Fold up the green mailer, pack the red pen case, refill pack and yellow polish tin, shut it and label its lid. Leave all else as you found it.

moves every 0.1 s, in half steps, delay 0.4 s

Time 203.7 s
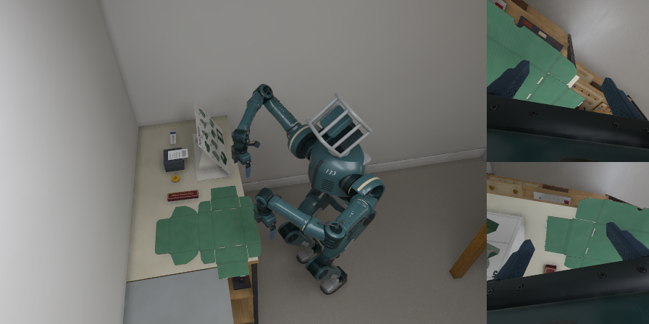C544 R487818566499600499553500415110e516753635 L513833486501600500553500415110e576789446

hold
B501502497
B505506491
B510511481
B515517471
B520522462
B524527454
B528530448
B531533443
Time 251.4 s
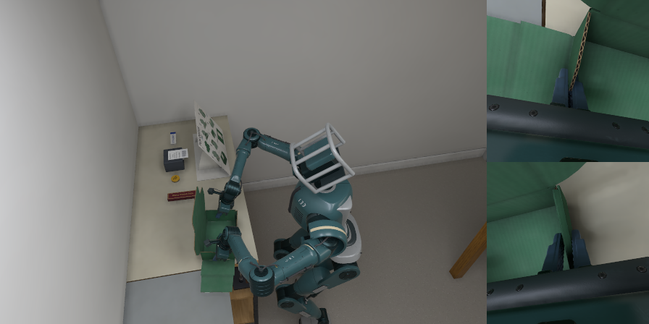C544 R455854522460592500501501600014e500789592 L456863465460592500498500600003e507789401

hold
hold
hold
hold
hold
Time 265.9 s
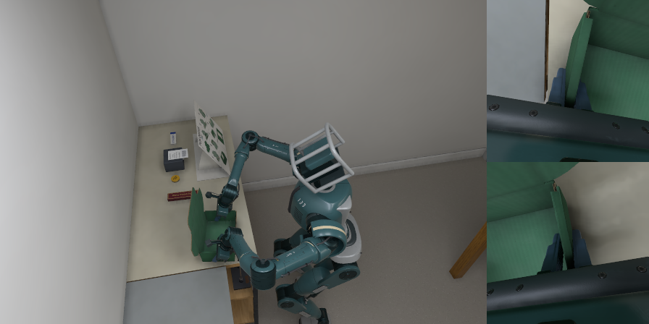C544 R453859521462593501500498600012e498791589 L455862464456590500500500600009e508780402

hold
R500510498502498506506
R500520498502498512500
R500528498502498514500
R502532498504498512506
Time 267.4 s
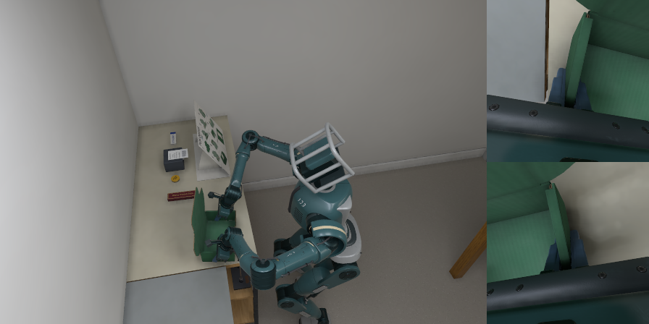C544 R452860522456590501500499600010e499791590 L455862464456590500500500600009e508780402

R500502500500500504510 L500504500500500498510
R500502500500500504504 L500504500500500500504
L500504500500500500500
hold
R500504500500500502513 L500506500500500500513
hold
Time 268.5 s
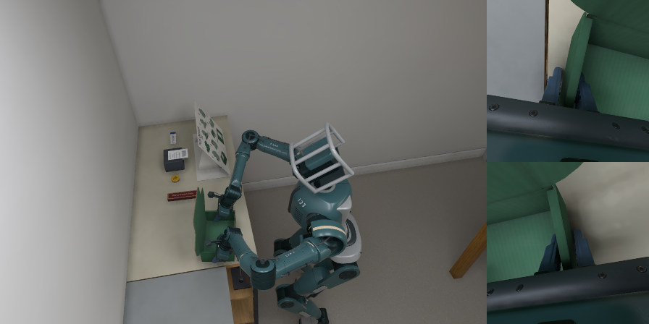C544 R452860522455589500500500600025e499791590 L455862464457590500500499600024e508780402

R510394498500500474500 L500396500500500474500
R514416528500498478506 L518412494500500476508e516462500
R518452580500498488500 L544438482500502482500e528470482
R515480620500498496507 L566458472500500486507
R503490630500496500500 L572466470500500488500
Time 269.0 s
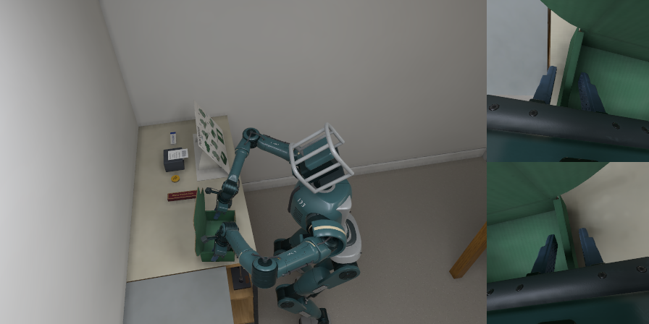C544 R453850522463593500500500600035e500787591 L455851464465594500500500600035e510776402

R467492610500496500506 L556474476500500490500
R418496578500496500500e508506512 L528488488
R382500555502496500506
R370502543502496500500
R374504539500496500506
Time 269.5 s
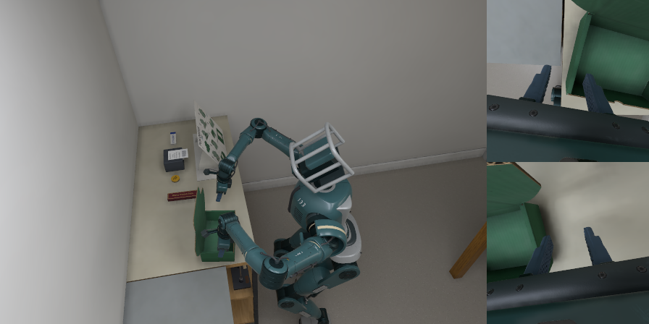C544 R456837542473596499498500600048e510783607 L467835459481598500500500600050e518769396

R382506535
R392520529500498502500
R410560516
R432588504
R464568498 L500500500
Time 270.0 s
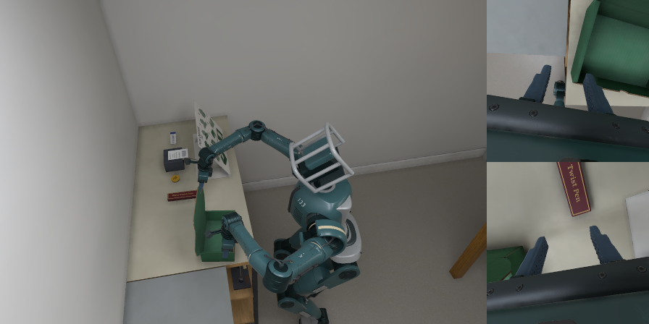C544 R432836557473596498494500600065e506786601 L470833458483599500500500600050e520769395

hold
hold
hold
hold
hold
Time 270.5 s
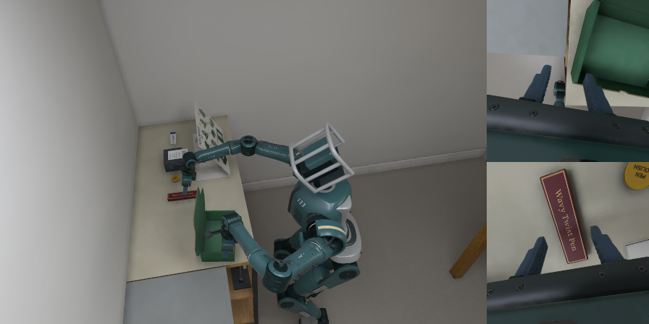C544 R409850563474596498493500600066e496796585 L470834458483599500500500600050e520769395

R500498500
R502496500
hold
hold
hold
R498526498500498498500
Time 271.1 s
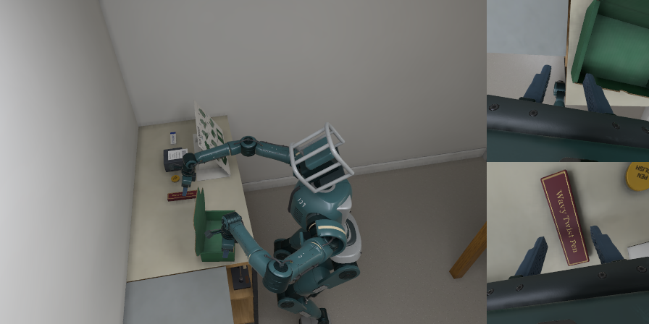C544 R409850562473596498493500600066e496796585 L470833458483599500500500600050e520769395

R496552496500496498500
R496568496500494498500
R496562498502494498500
R500540498
R500516498
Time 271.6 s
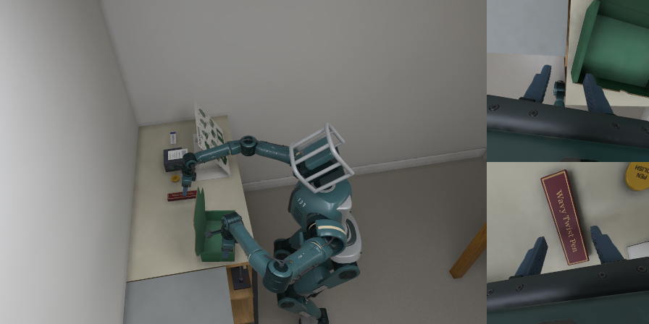C544 R409849562473596498493500600066e496796585 L470833457483599500500500600050e520769395

hold
R500500500500500500496
hold
R500500500500500500496
hold
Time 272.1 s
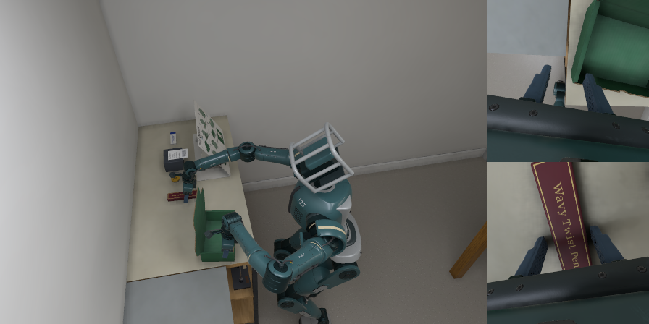C544 R409863561475597498489499599066e495803581 L470833457483599500500500600050e520769395

R500498500500500500496
hold
R500500500500500500496
hold
R500500500500500500496
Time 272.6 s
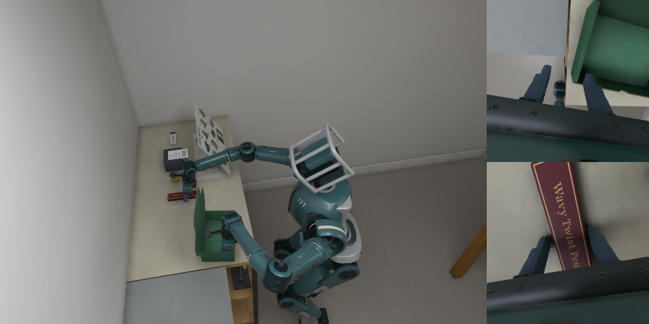C544 R409863561475597498489499599058e495803581 L470833458483599500500500600050e520769395

hold
R500500500500500500496
R500500500
R500500500500500500496
hold
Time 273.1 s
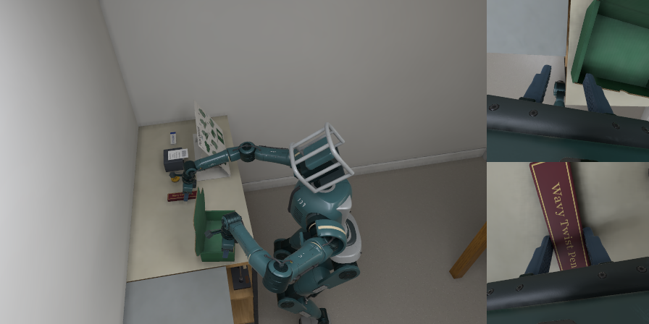C544 R409863562475597498489499599046e495803581 L470833458483599500500500600050e520769395

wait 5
R500500502
hold
hold
hold
R500446500
R504396500500498500500
R528376500498490502500
R560404500500478500500
R592440502500468500500e553458602
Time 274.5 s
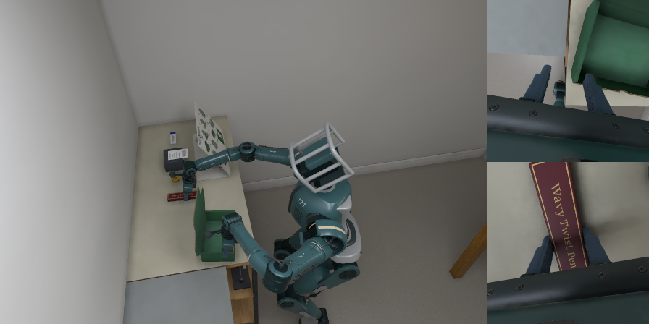C544 R409862562475597498489499599045e495803582 L470833458483599500500500600050e520769395

R612470499500460498500e563476604
R626488499498456498500e571490602
R632490499498452498500
R632492487498450498500
R630494471500450498500
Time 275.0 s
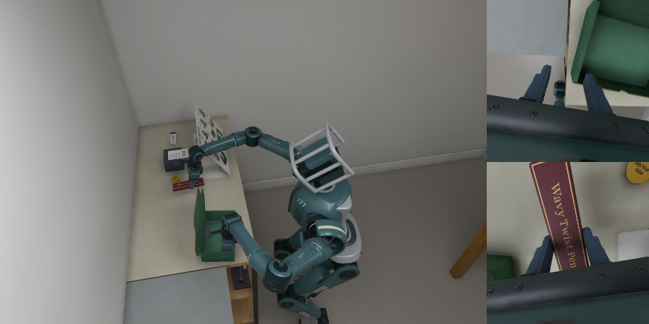C544 R422839562474596494472499596045e502790596 L470833458483599500500500600050e520769395

R618496445500450498500
R606498423500450498500
R571502400500448498500e476494478
R535506380500448498500e444490446
R503506368498450498500e424490418
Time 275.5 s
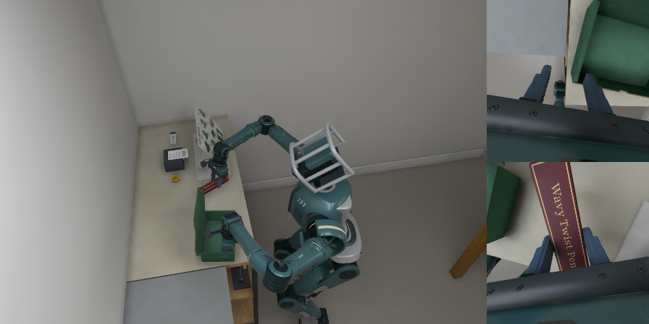C544 R455836558479597484435499576045e519789618 L470833458483599500500500600050e520769395

R489506366498450498500e424496408
R485504368498452500500e427500396
R485506368498452500500e435504390
R485520378498456500500
R485540392498462502500
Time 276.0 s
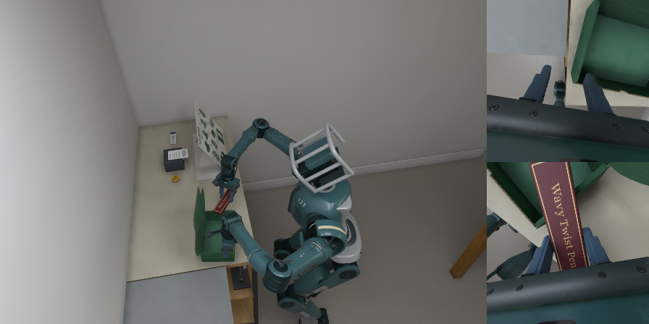C544 R467837529490597477408500540045e512788610 L470833457483599500500500600050e520769395

R490576430498476502500
R496604472
R500600498500498500500
R502574504
R500540500
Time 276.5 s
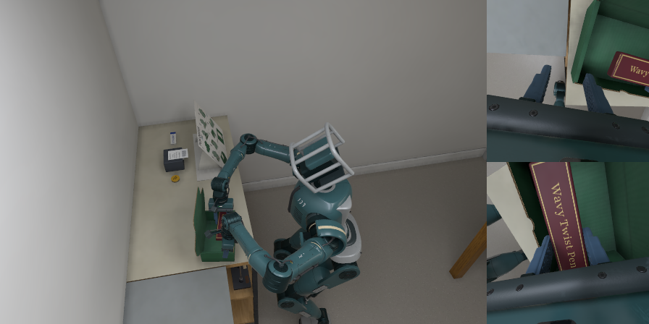C544 R463843499500597474400500502045e496790583 L470833457483599500500500600050e520769395

R500516500
hold
hold
R500500502500500500512
hold
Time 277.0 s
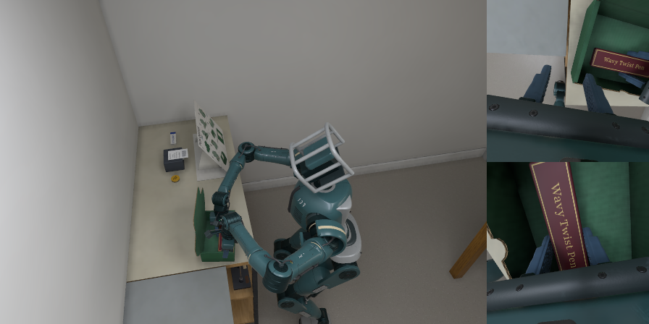C544 R463862497500597475400500500045e494801579 L470833457483599500500500600050e520769395

hold
hold
R500480500
R498430500
R498384508498504502500
R502372532500510504500e516430532
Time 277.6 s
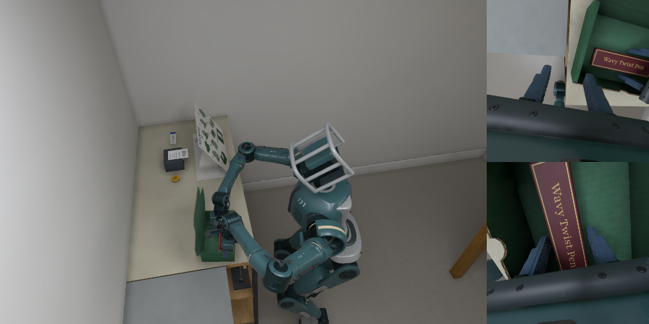C544 R463862497500597475400500500057e494801579 L470833458483599500500500600050e520769395

R506388560500520506500e528436558 L514498508498496502510
R506412590498532510500e544450588 L548492524498488504500
R509430612498540512500 L580486540500480504520
R511440622498542512500 L592484546500478506500
R507442622498542514500 L578488538500482504500e508462522
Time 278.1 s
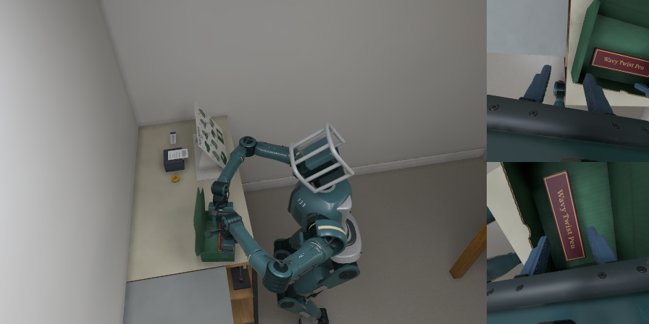C544 R463843500498597474400499503057e496791582 L470833457483599500500500600050e520769395

R497444622498544514500 L544494520500490502500e506474516
R477444614498546514503 L514498506e500492506
R441446596498546514500 L500500500
R410448578500546514500
R392454567500546514500
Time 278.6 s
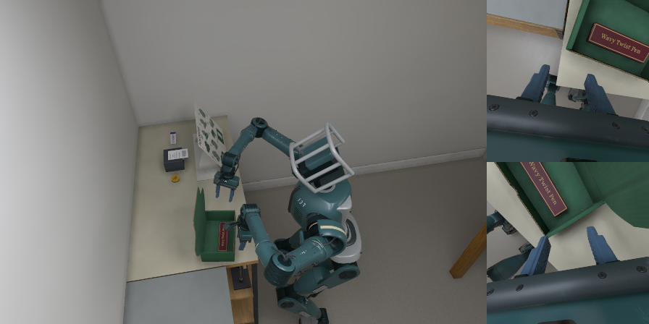C544 R465823528479595476407489536057e511782607 L488831466479598497486500599059e522762398

R384454557498544514500
R382456555498542514500
R384458559498542516500e468478456
R388460567500544516500e472480456
R396464579500544516500e474486458
